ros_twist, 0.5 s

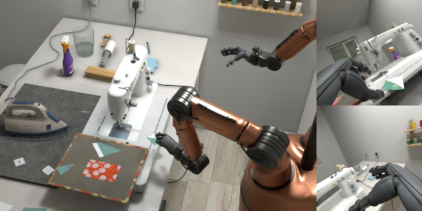R 553 -62 1112, 41 83 -37, 90 -43 5, 81, tips 13 -10 103, 18 89 104, 3 90 105, -11 90 102. L 478 304 857, 78 1 -62, -56 -43 -71, 30, tips 13 -9 105, 13 -68 105, 6 -36 62, -8 -34 56. Camera -719 1110 2244, 64 -42 -64, -53 -85 3

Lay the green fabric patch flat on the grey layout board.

right_twist: {linear: {x: 0.000, y: 0.000, z: 0.000}, angular: {x: 0.00, y: 0.00, z: 0.00}}
right_gripper: {position: 0.081}
right_thumb: {thumb_x: 0.000, thumb_y: 0.000, thumb_z: 0.000}
right_index: {index_x: 0.000, index_y: 0.000, index_z: 0.000}
right_middle: {middle_x: 0.000, middle_y: 0.000, middle_z: 0.000}
right_ring: {ring_x: 0.000, ring_y: 0.000, ring_z: 0.000}
left_twist: {linear: {x: -0.022, y: -0.002, z: -0.025}, angular: {x: 0.46, y: -0.14, z: -0.50}}
left_gripper: {position: 0.029}
left_thumb: {thumb_x: 0.000, thumb_y: -0.001, thumb_z: 0.000}
left_index: {index_x: 0.000, index_y: 0.001, index_z: -0.001}
left_middle: {middle_x: -0.002, middle_y: 0.000, middle_z: 0.000}
left_ring: {ring_x: 0.000, ring_y: 0.000, ring_z: 0.001}
